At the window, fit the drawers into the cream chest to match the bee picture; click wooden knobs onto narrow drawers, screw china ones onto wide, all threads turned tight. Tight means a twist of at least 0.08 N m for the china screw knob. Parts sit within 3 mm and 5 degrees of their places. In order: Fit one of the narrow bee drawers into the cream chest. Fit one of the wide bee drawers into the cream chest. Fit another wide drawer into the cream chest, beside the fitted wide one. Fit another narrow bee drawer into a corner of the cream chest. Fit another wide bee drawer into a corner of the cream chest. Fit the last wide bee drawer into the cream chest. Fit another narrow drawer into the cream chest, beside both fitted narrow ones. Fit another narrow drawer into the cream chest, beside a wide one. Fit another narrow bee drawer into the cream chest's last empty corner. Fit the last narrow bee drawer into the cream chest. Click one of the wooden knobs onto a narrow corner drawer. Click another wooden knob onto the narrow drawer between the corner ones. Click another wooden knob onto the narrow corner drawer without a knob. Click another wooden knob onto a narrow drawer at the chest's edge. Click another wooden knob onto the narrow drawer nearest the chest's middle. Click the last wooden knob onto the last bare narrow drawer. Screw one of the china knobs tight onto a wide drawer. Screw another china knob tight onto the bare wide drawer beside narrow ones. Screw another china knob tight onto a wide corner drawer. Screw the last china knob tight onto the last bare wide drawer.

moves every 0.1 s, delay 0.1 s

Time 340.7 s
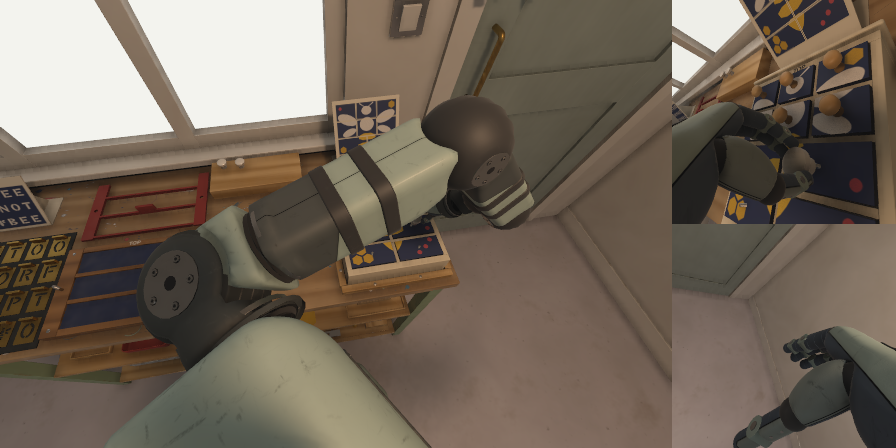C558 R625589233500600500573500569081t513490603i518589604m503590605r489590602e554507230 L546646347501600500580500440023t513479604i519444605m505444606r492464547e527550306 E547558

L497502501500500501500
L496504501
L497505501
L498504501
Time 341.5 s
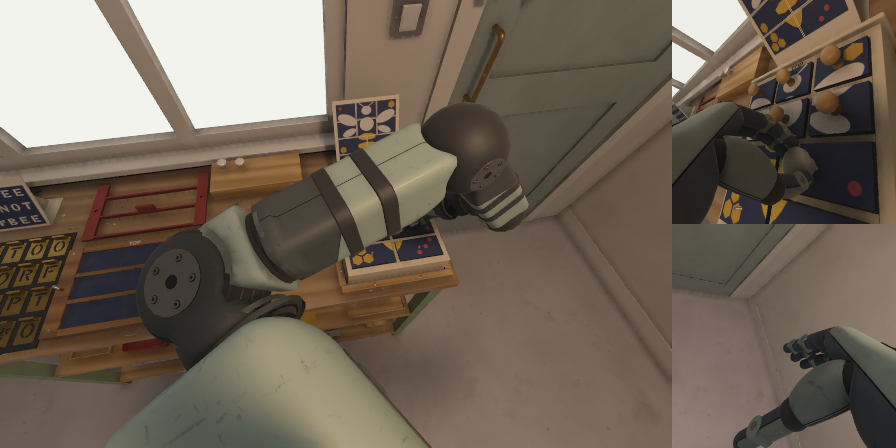C558 R625589233500600500573500569081t513490603i518589604m503590605r489590602e554507230 L545649348500600500580500440023t513479604i519444605m505443606r492464548e527552306 E547558

L499504500
L498504500
L498503500
L498502500
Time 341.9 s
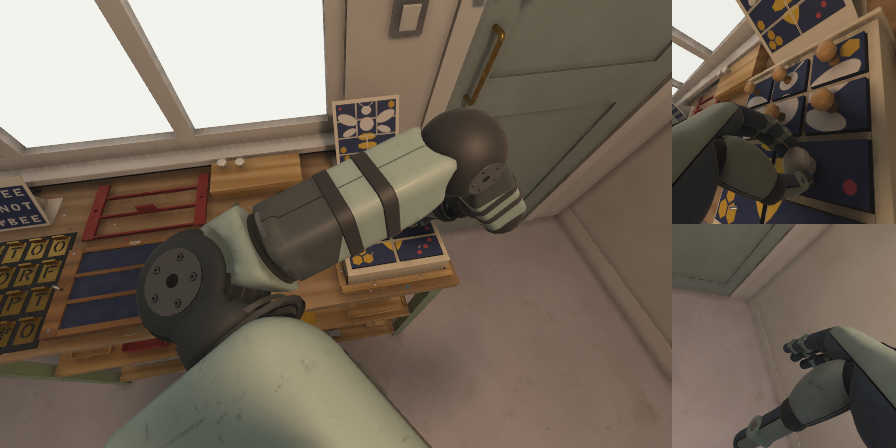C558 R625589233500600500573500569081t513490603i518589604m503590605r489590602e554507230 L545651348500600500580500440023t513479604i519444605m505444606r492464548e527554306 E547558

hold
Lt499491498i500503499m500506498r500499499
L498501500t499490498
hold
L498499500
Lt500489498
hold
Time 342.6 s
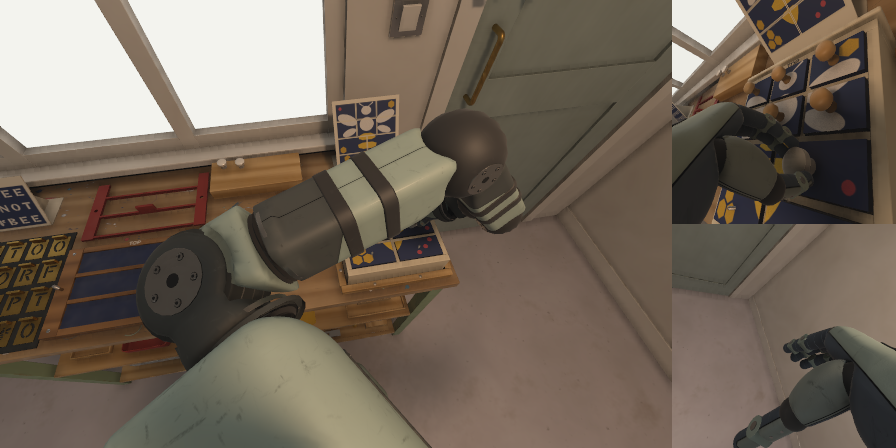C558 R625589234500600500573500569081t513490603i518589604m503590605r489590602e554507230 L545652348500600500580500440023t512480604i520445605m505444605r492463547e527554306 E547558

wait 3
L498500500t499491498
L498500500500515500500t499492498i500502499m500505498
L498500500500535500500i500501500m500505499
L498500500500549500500r500501501
L498500500500552500500t500489498i500502500
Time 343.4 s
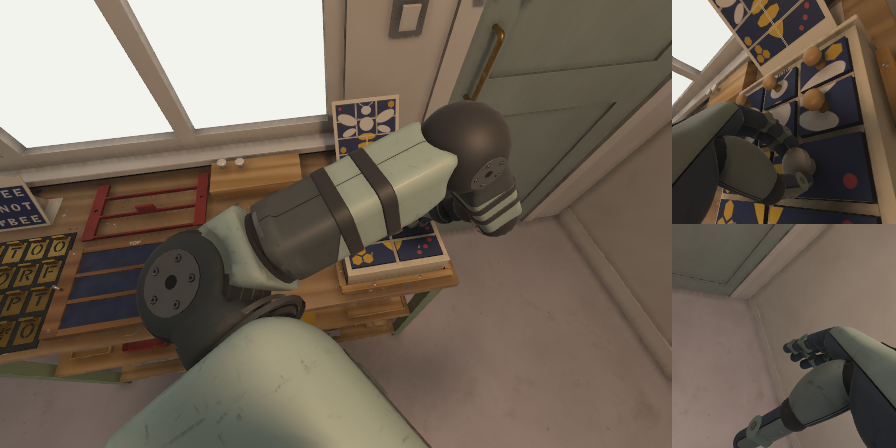C558 R625589233500600500573500569081t513490603i518589604m503590605r489590602e554507230 L545652348500600500564500424023t512480604i520445605m506444605r492463547e526550306 E547558

L498501500499552500500t500490498m500505498
L497501500499552501500t500491498
L497500500500552501500t499492498i499501499
L497501500500553500500t499493499m499504499
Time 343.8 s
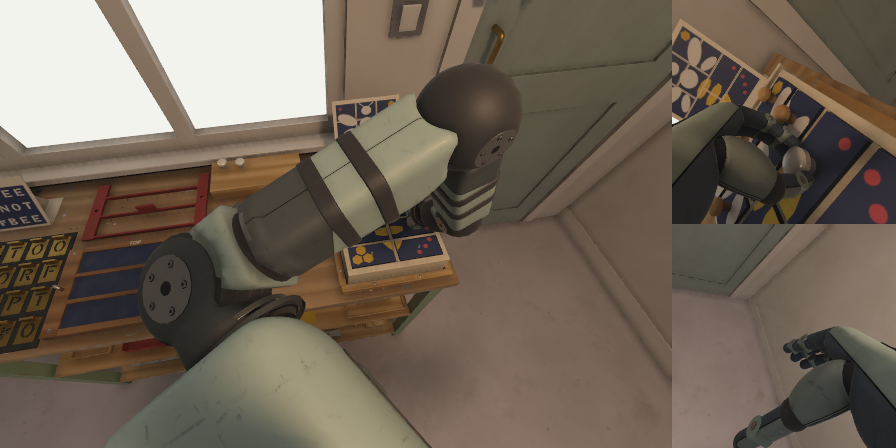C558 R625589234500600500573500569081t513490603i518589604m503590605r489590602e554507230 L546652348499600500496500400023t513480604i520444605m506444605r492464548e523541305 E547558

L497501500499552500500
L497501501499552500500t498490498i500504500m500506498
L497501501499552500500t498488497i500505499m500507497
L497501502500552500500t498489497
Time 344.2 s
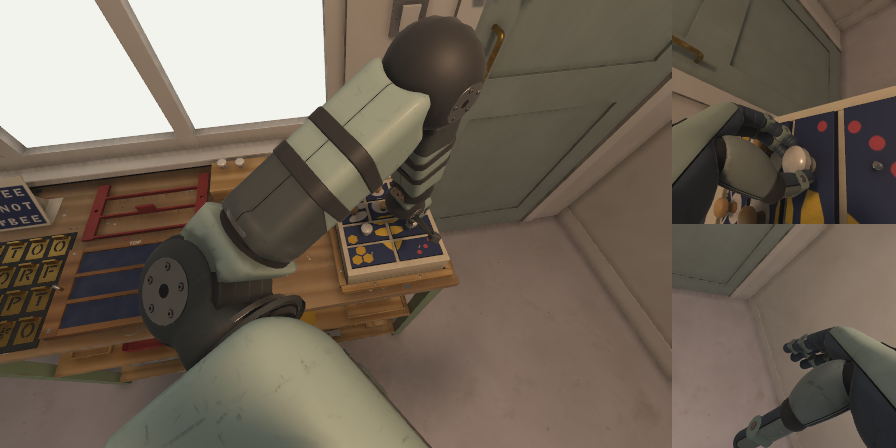C558 R625589234500600500573500569081t513490603i518589604m503590605r489590602e555507230 L546652348499600500430499429023t513479604i520443605m505444606r492464548e515537315 E547558

L498501502500553500500t498491498i499504499m500506498r500499499
L498501502500553500500i499503499
L499501501500553500500
L499501501500553500500
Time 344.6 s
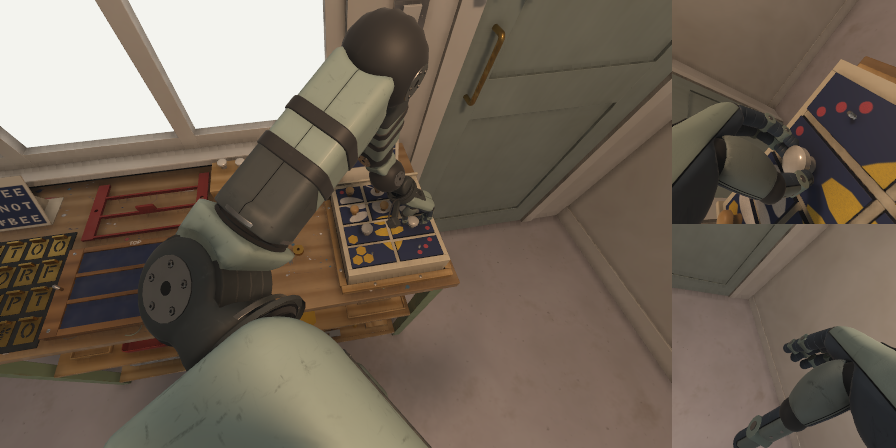C558 R625588234500600500573500569081t513490603i518589604m503590605r489590602e555507230 L546652347499600500400499495023t513479604i520444605m506444605r492464547e507542327 E547558

L499501501499554500500
L499501501499554500500
L499501500500553500500
L499501499500553500500
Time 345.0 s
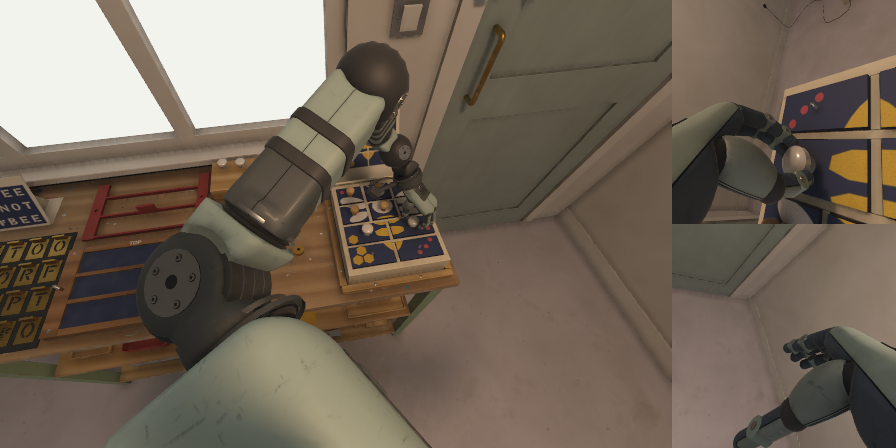C558 R625588234500600500573500569081t513490603i518589604m503590605r489590602e555507230 L546652347500600500424500565023t513479604i520444605m506444605r492463547e506553333 E547558

L500501498500553501500
L499501498500552501500
L499501500500551500500
L499501500500551500500t498489498
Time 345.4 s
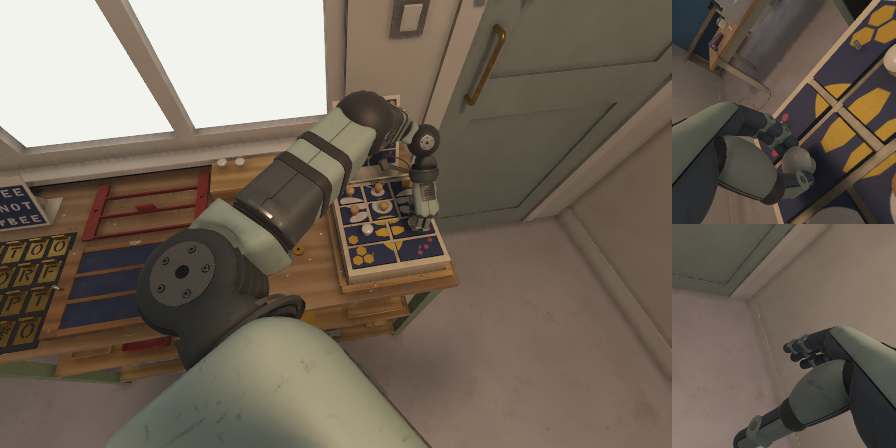C558 R625588233500600500573500569081t513490603i518589604m503590605r489590602e555507230 L546652347500600500488500599023t513480604i520445605m506444605r492463547e505572336 E547558

L499500499500551500500t498489497
L500500498500553500500m499507498
L500500498500553500500
L499500498500553501500
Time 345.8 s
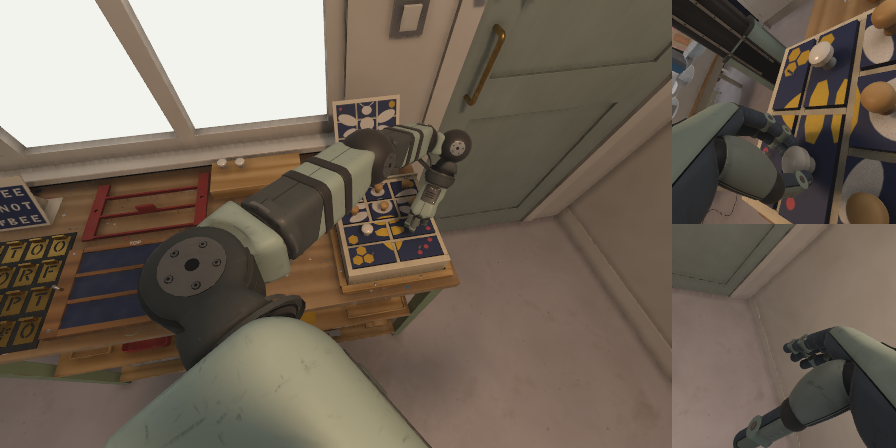C558 R625588233500600500573500569081t513490603i518589604m503590605r489590602e555507230 L546652348501600500557499582022t512479604i520444605m506443605r492463547e509584332 E547558

L499500498500553501500t499488497i500505499m500508497
L499500498500553500500t499487497
L499500498500539500500
L499500498500518501500
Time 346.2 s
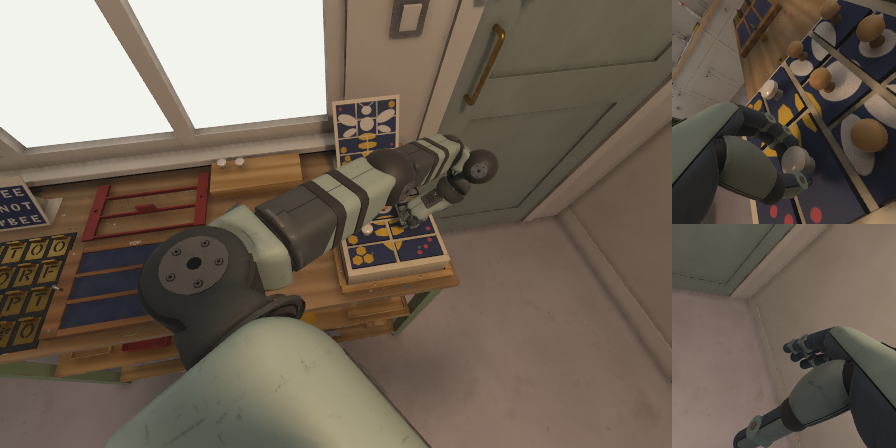C558 R625589233500600500573500569081t513490603i518589604m503590605r489590602e555507230 L545652348501600500598499522022t512479604i520444605m506444605r492463547e515586325 E547558

Lt500488497m499508498
Lt500489497i499503499
Lt500490498i499503500m499507498
Lt500496499i500501500m500503499
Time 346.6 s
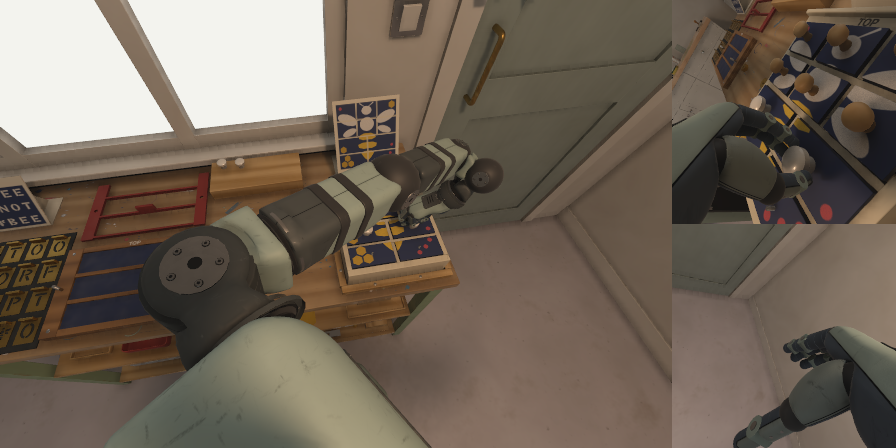C558 R625588233500600500573500569081t513490603i518589604m503590605r489590602e555507230 L546652348500600500600500506024t512480604i521443605m506443606r492463547e517587323 E547558

Lt499500500i501500500m501500500
Lt500501500m500499500
L498500498500499500500i500499500
L498500498500483500500t500501500m500499500e499490504
L498499499501461500500t500502500i499498500m500498500e495478511
L498498501501448499500t500505500i500493500m500494500r500501501
L498499500501444499500t500506500i499491500m500493500r500501504
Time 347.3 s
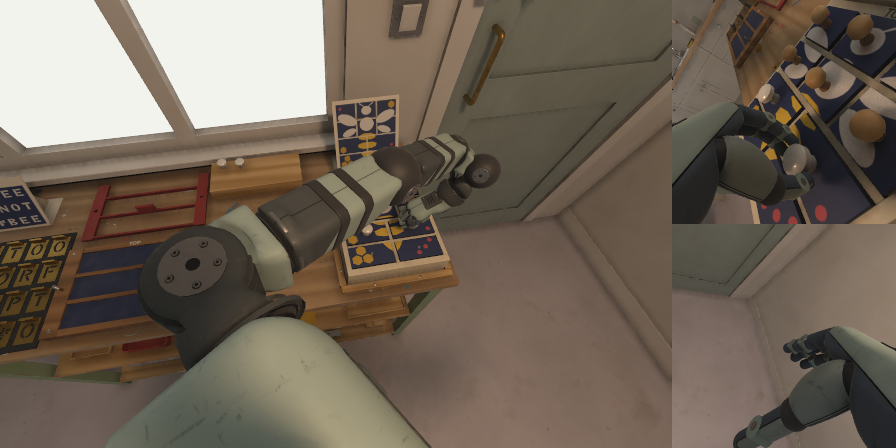C558 R625589233500600500573500569081t513490603i518589604m503590605r489590602e554507230 L545652347500600500595500531027t512481604i521442605m506441606r492463547e516583325 E547558

L498499500500443500500i500494500r500501504
L498499500500443500500r500501504
L498499499500443500500m499499499r500501504
L498498499500443499500r500501504
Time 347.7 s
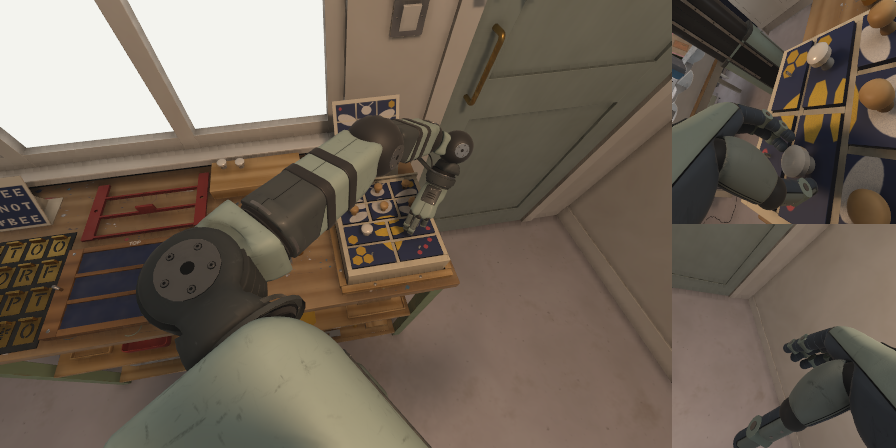C558 R625588233500600500573500569081t513490603i518589604m503590605r489590602e555507230 L546652347500600500542500591040t512487604i520434605m506435606r492465551e508575334 E547558

L499498499500443499500r500501503
L499498499500443500500
L499499499500443500500r500500501
L499499499501443499500
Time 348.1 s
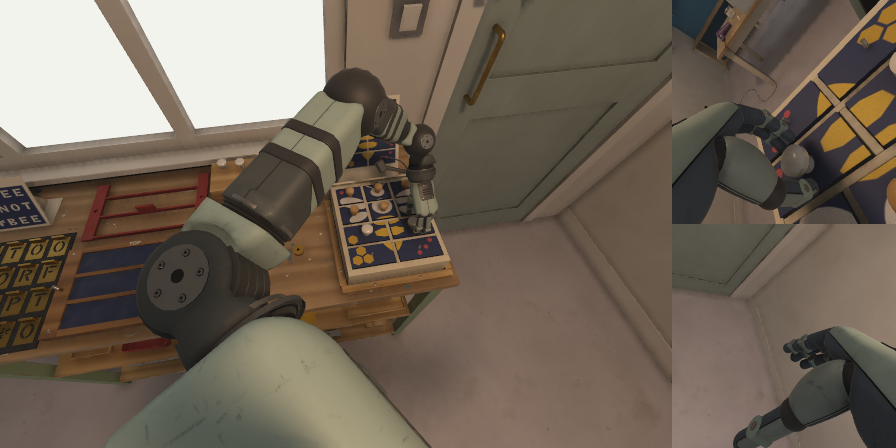C558 R625588233500600500573500569081t513490603i518589604m503590605r489590602e555507230 L546652347500600499453500588040t512487604i520434605m505434605r492466555e499556338 E547558

L499499499501443499500
L499499499501444500500
L499499499501444500500
L499498499501443500500
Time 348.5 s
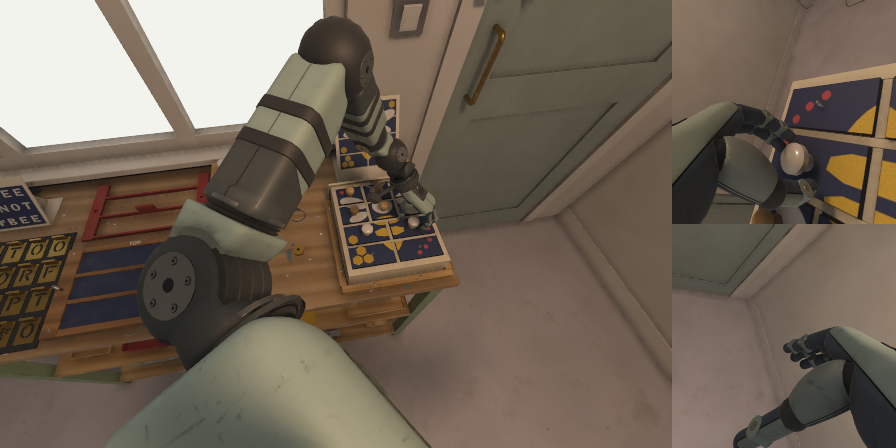C558 R625588233500600500573500569081t513490603i518589604m503590605r489590602e555507230 L546652347500600499407500536040t512487604i520434605m505434605r492466555e495546338 E547558

L500498499501445499500
L500498499501448499500
L500499499501451500500
L501499499500452500500
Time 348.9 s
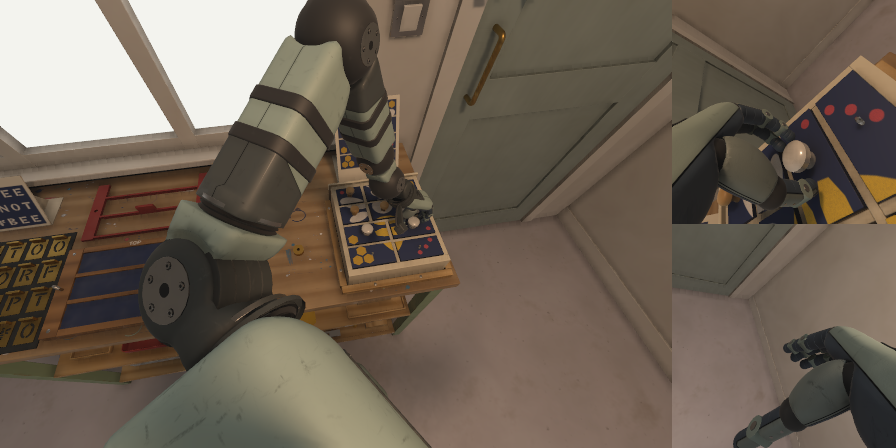C558 R625588234500600500573500569081t513490603i518589604m503590605r489590602e555507230 L545652347500600499409500459040t512487604i520434605m505434605r492466555e497539333 E547558

L502499499501452500500
L501499499501450500500
L501499499501447500500
L501499499501444500500
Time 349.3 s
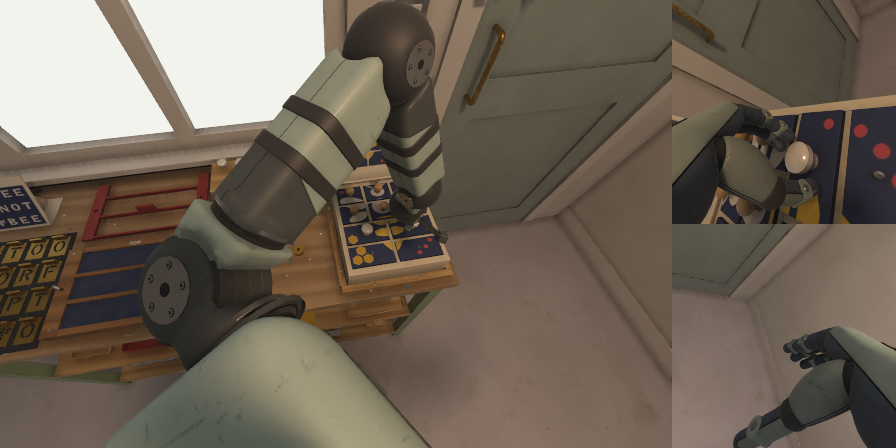C558 R625589234500600500573500569081t513490603i518589604m503590605r489590602e555507230 L545651347500600499456499410040t512487604i520434605m505434605r492466555e510539323 E547558

L501499499501445500500
L500500498500462500500
L499501498500483500500
hold
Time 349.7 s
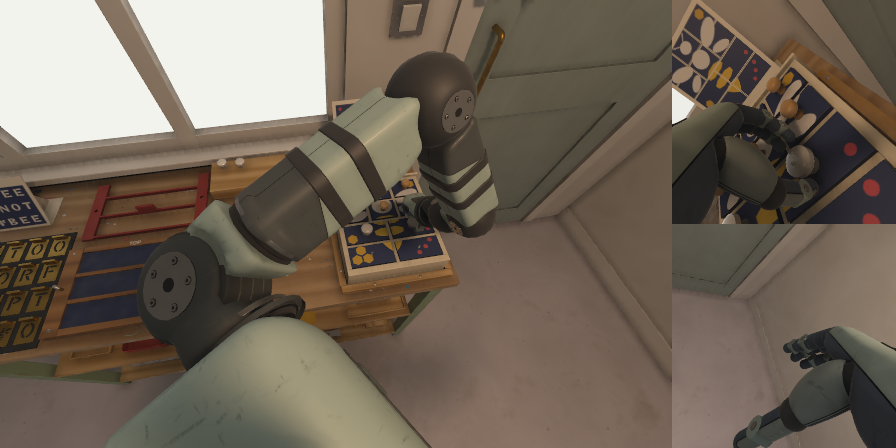C558 R625589234500600500573500569081t513490603i518589604m503590605r489590602e554507230 L545651347501600500524500403040t512487604i520434605m505434605r492466555e519546316 E547558

hold
Lt500498500i500501500m500501500
L501500500t500495500i500505500m500504500
Lt500492500i500508500m500508500
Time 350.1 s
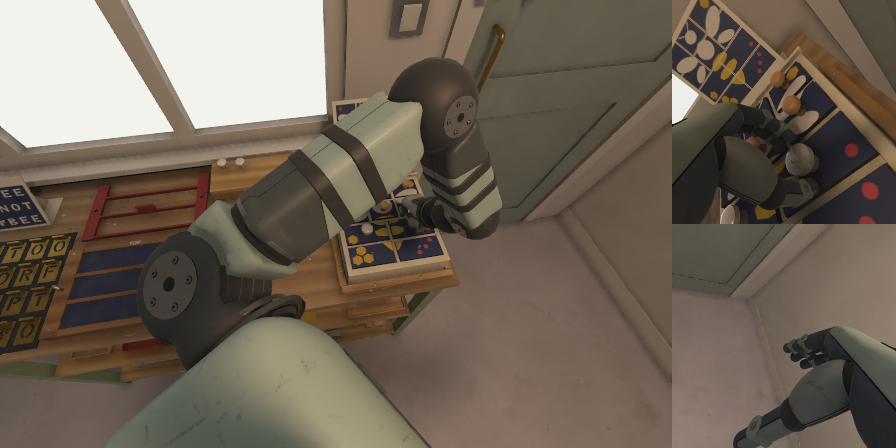C558 R625588233500600500573500569081t513490603i518589604m503590605r489590602e555507230 L545651347501600500527500404040t512487604i520435605m505434605r492466555e520547316 E547558

L501500500t500495500i500505500m500509500
Lt500496500i500505500m500504500
L499500500500501500500t500496500i500504500
L498500500500503500500m500499500
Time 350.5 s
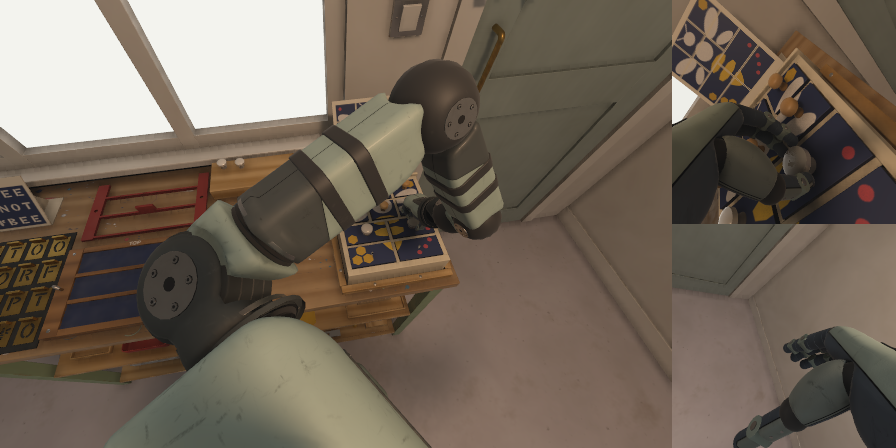C558 R625589234500600500573500569081t513490603i518589604m503590605r489590602e555507230 L546651347500600500527500404026t513480604i520442605m505442605r492466555e520547315 E547558

L499500500500519500500t500495499i499502499m500503499
L499500500500539500500t502482495i498508498m500509497r500500498
L498501500499550500500t503471488i498514495m500515494
L497500500499552500500t503473489r500500497
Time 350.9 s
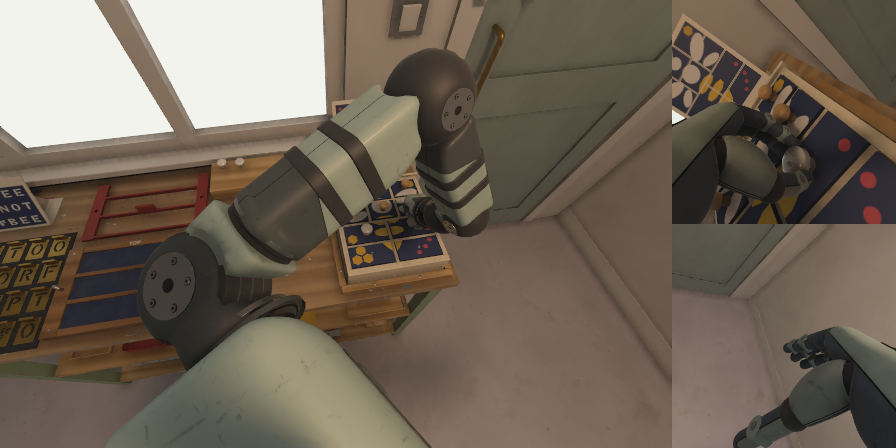C558 R625589234500600500573500569081t513490603i518589604m503590605r489590602e554507230 L546652347500600500500500400022t513478604i520444605m505442605r492466555e517544317 E547558

L498500500499552500500t502474490m500514495
L498501500500551500500t502476491i498512496m499513495r500500498
L498501500500551499500t501479492i498510497m499511496r500500498
L499501500500552500500t501481494i498509498m499510497r500500498
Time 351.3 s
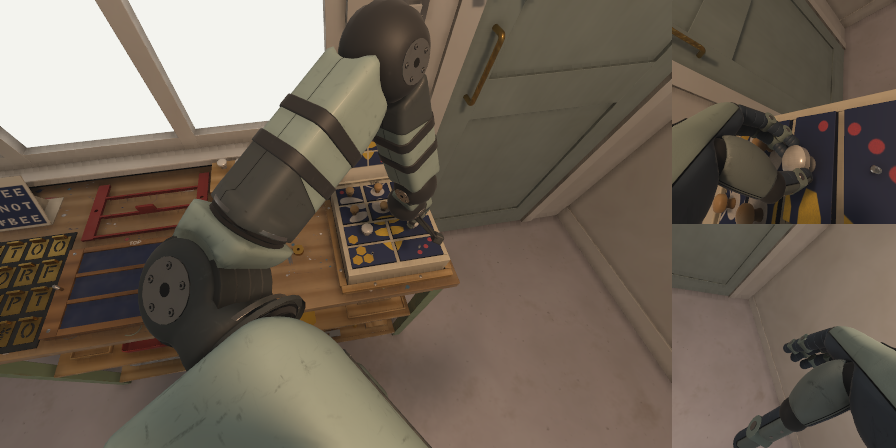C558 R625589234500600500573500569081t513490603i518589604m503590605r489590602e555507230 L546652347499600500433499426020t513477604i521445605m505443605r492466552e506538327 E547558

L499501501499553500500t501484495i498508498m500509497r500500498
L499501500499554500500t501485495r500500498
L499501500500554500500t500486496i499507498m501507498r500500498
L500502500500554500500t500486496r500499498
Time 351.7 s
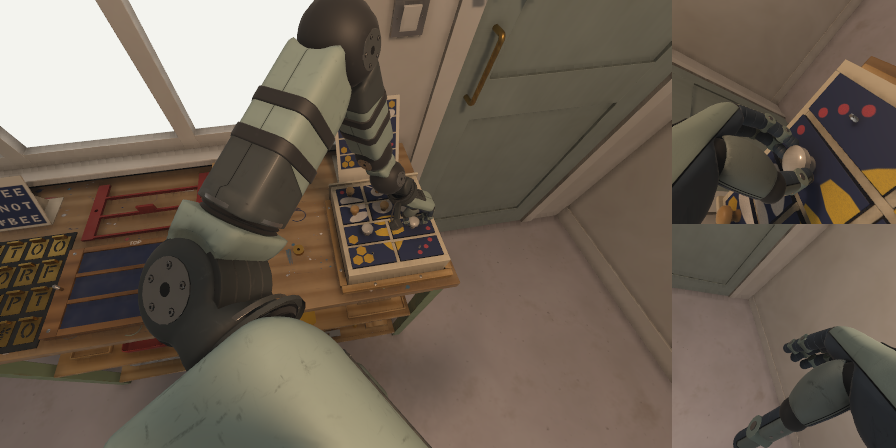C558 R625588234500600500573500569081t513490603i518589604m503590605r489590602e555507230 L547652347500600500400500491021t514478604i520445605m505444605r492466549e496541335 E547558

L500501499500554500500m500507498
L500501499499554500500
L500501499499554501500t500484496m500507498r499499499
L500501499500554501500t500483495i499507498
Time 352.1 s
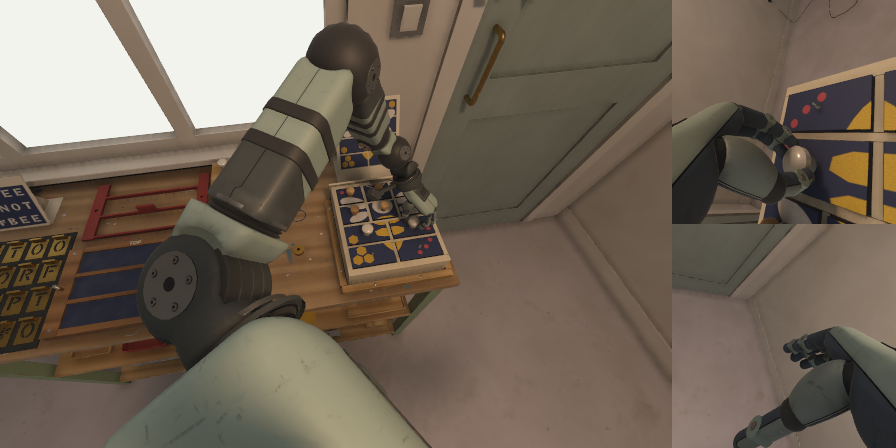C558 R625588234500600500573500569081t513490603i518589604m503590605r489590602e555507230 L547652347501600501422501562021t515479604i520445605m505444605r492465548e498550338 E547558

L500501498500553500500m500508497
L500500498500553500500
L500500498500554501500
L500501498501554501500
